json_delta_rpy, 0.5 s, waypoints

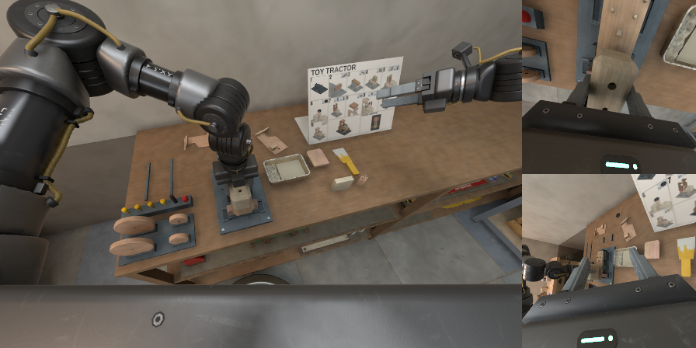R 557 -317 1122, 43 75 -51, 43 -66 -61, 70. L 421 65 910, 0 1 -100, 25 -97 -1, 59. Base. Head 0 55. Camera 122 -1 1411, 57 0 -82, 0 -100 0

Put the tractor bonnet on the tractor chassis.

{"right": {"position": {"x": 0.0, "y": 0.1, "z": 0.1}}, "left": {"position": {"x": -0.8, "y": 0.1, "z": -12.4}, "rotation": {"roll": 0.0, "pitch": -0.5, "yaw": 0.5}, "grip": 0.43}}
